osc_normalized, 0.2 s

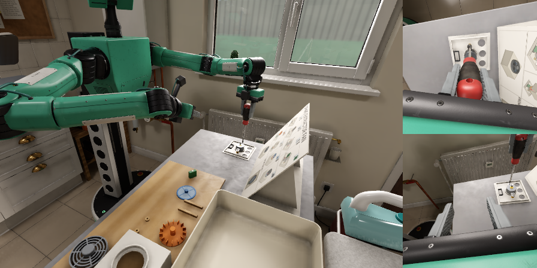R 539 -219 234, 11 88 -46, 99 -12 0, 56. L 737 -11 184, 0 0 -100, 89 -45 0, 33. Base. Camera 810 -886 525, -28 84 -47, 94 33 3

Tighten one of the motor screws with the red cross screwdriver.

[0.000, 0.000, 0.000, 0.000, 0.000, 0.000, -0.02, -0.001, -0.003, -0.019, 0.003, -0.004, 0.160, 1.00, 0.000, 0.000, 0.000]
